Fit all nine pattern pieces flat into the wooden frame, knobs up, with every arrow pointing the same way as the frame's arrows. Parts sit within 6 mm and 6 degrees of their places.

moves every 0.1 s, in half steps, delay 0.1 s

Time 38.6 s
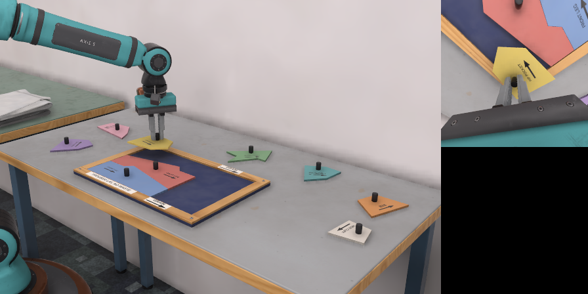C520 R453632616500600500407500463012

R497520497
hold
R497500499500498500500
hold
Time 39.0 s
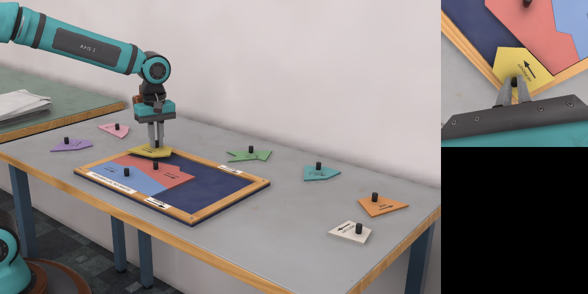C520 R452636615500600500411500455012

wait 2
R497500499
R497504499
R499510498
R499512498
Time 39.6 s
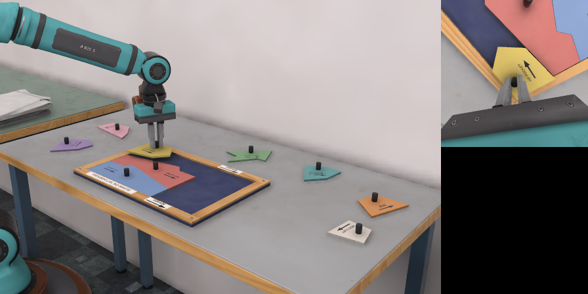C520 R452637615500600500411500454012

R499512498
R498510501
R496508501
hold
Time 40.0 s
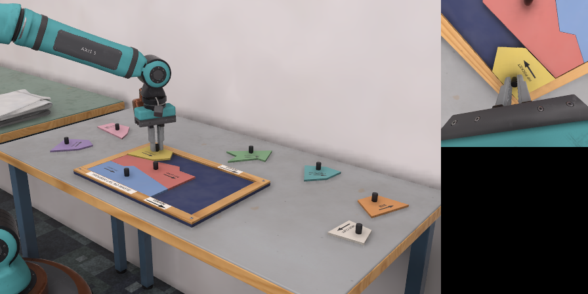C520 R452639615500600500411500454012

hold
hold
R497500499500500500525
hold
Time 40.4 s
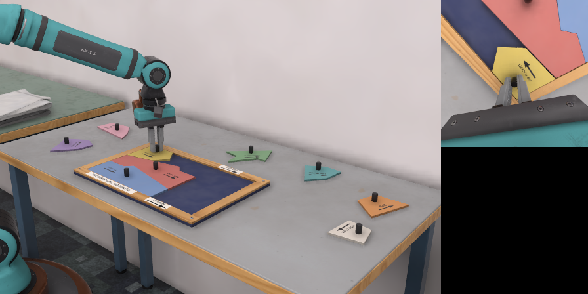C520 R452640615500600500411500454012

hold
hold
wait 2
R499488498
R500478500
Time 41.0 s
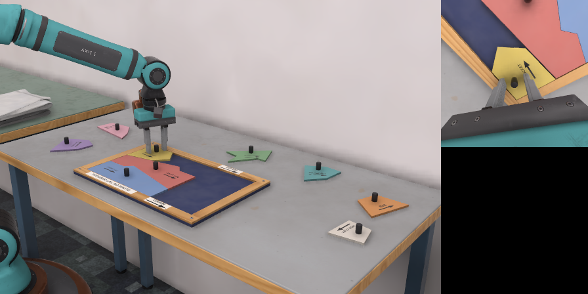C520 R452640615500600500411500454037

R506460500
R520448501500498500500
R551450500
R586460502500498500500
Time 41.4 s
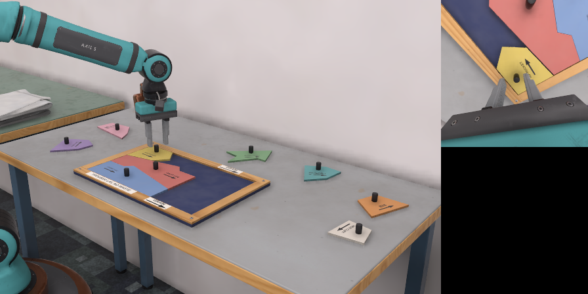C520 R454634615500600500411500454037

R617476503500498500500
R634488503500498500500
R642494503
R646498503499498498500
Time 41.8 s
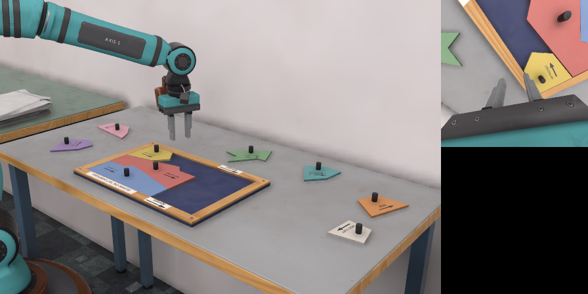C520 R473630616499600500412499453037

R647498505
R647500505501496497500
R647504505
R643510504
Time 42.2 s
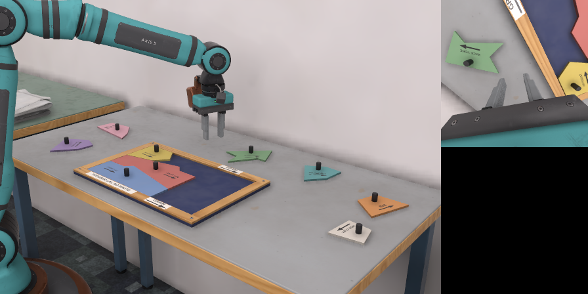C520 R497630617500600500412500452037

R630516505499498498500
R610518504
R575514502
R543506501
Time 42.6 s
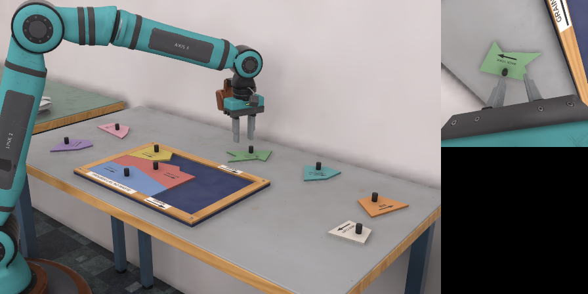C520 R518633618500600500413500451037

R517500500
hold
hold
hold
R499508498
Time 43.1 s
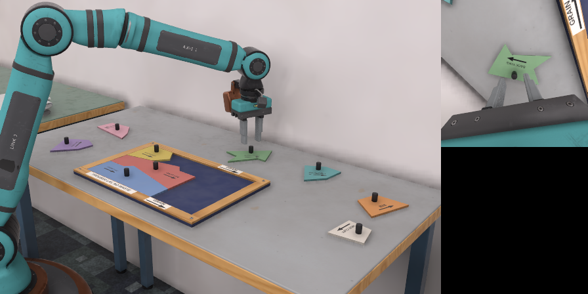C520 R522634618500600500413500451037

R499518498
R500532500
R498538501
R498534501
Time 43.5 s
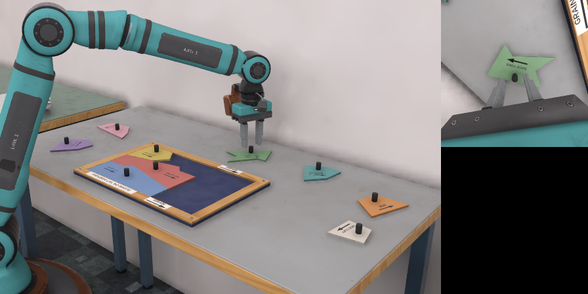C520 R522638618500600500413500451037

R497522499
hold
hold
hold
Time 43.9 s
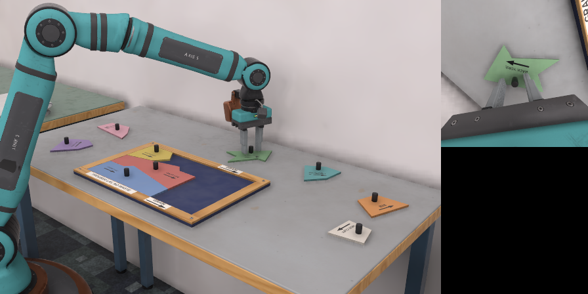C520 R522642618500600500413500451037

R498498501500500500462
hold
hold
hold
hold
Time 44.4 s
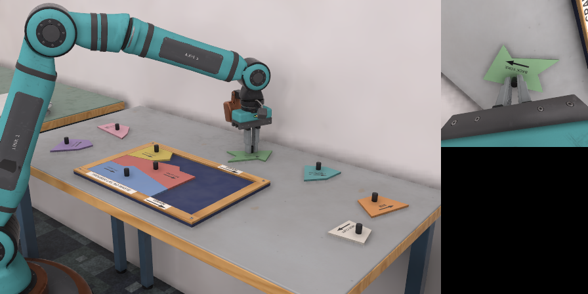C520 R522642618500600500413500451012

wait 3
R497484499
R495470498
R490444495500504500500
R478426491500512500500
R454426481500524500500
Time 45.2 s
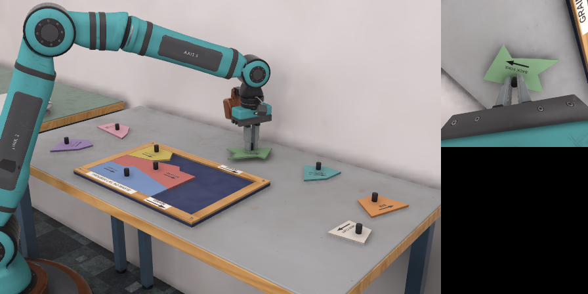C520 R522638618500600500413500451012

R429440471500534500500
R409464462500540500500
R398480457500544500500
R393492454500544500500
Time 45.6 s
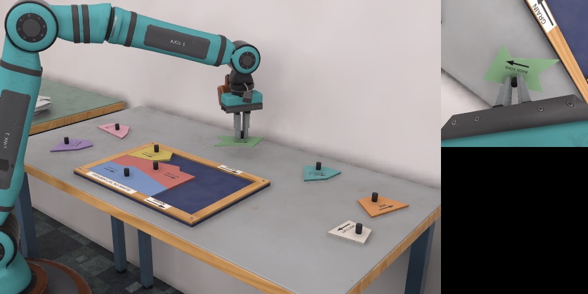C520 R513628614500600500406500466012

R391496453500544500500
R391498453500544500500
R391500453501546502500
R394512456501546502500
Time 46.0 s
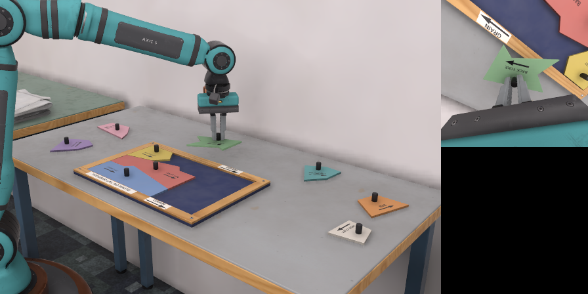C520 R496628607501600500400501491012

R399526459500544500500
R417538467500538500500
R440544476500530500500
R465534485
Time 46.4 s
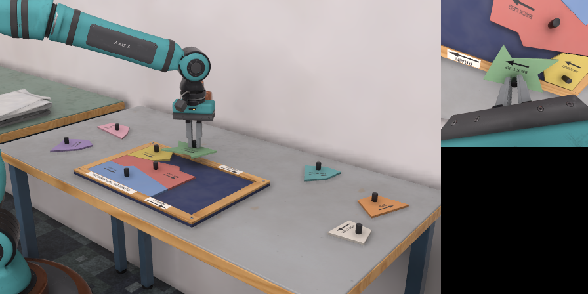C520 R479632600500600500401500516012

R482520492500510500500
R492506496
hold
hold
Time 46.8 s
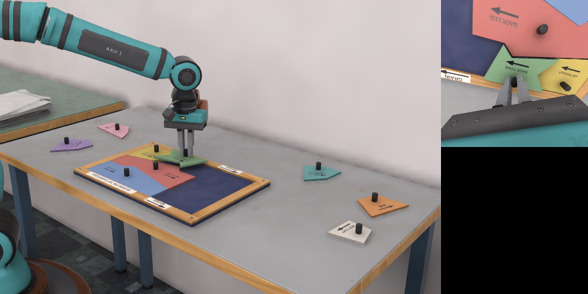C520 R475636598500600500403500524012

R498498501
R498502501
R498506501
R497510499
R497512499
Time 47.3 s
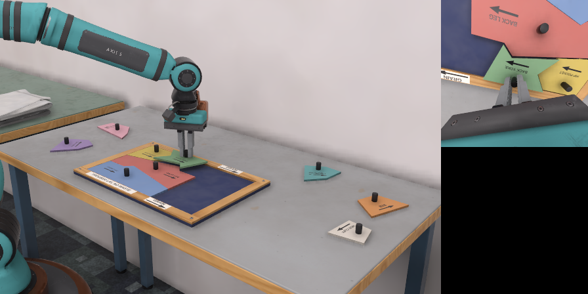C520 R475637598500600500403500524012

R496512501
R497510503
R497506503
hold
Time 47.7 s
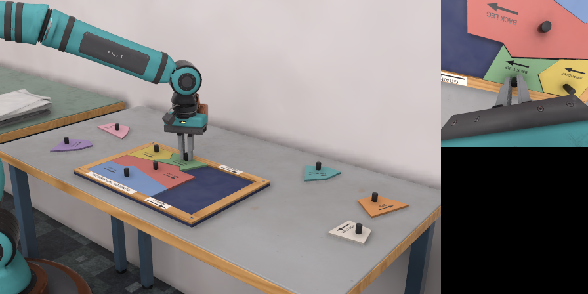C520 R475640599500600500403500524012

hold
hold
R497500499500500500525
hold
hold
